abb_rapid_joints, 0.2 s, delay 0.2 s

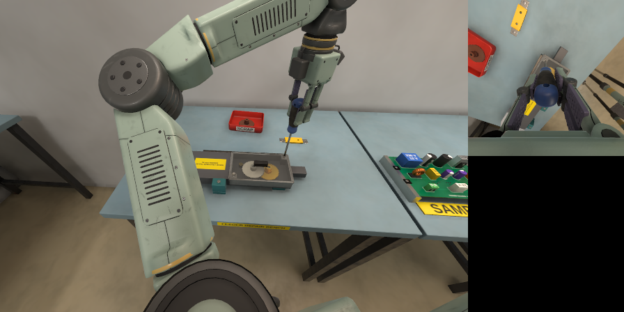R joints -12 120 69 90 58 108 -8, 570 -303 217, 0 0 -100, -99 -16 0, 31. Torso joints 587. Base. Head -17 45. Camera 234 -24 459, 68 -21 -71, -29 -96 0
MoveAbsJ [-12.4,120.0,69.3,90.4,58.3,107.7,-8.1], vmax, fine, tool0;
g_MoveTo 30.6;
Set_torso [586.6];
Set_base [0.0,0.0,0.0];
Set_head [-17.0,45.0];

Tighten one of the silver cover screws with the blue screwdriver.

MoveAbsJ [-12.1,120.6,70.0,89.8,57.9,107.4,-61.1], vmax, fine, tool0;
g_MoveTo 0.5;
Set_base [0.1,-0.1,0.0];
